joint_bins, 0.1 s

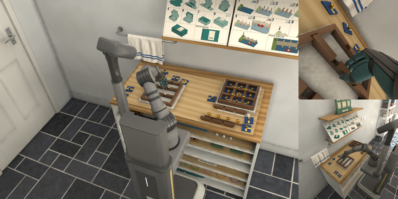R joints -62 35 -36 102 -7 25 37, 499 208 52, -9 -13 -99, 100 1 -9, 13, tips 13 26 105, 18 52 106, 3 53 105. Torso joints 446. Base. Camera -837 -463 1341, 63 38 -68, 43 -90 -11

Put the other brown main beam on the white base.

125 129 125 131 127 124 131 0 128 128 128 128 128 128 128 128 128 128 128 128 128
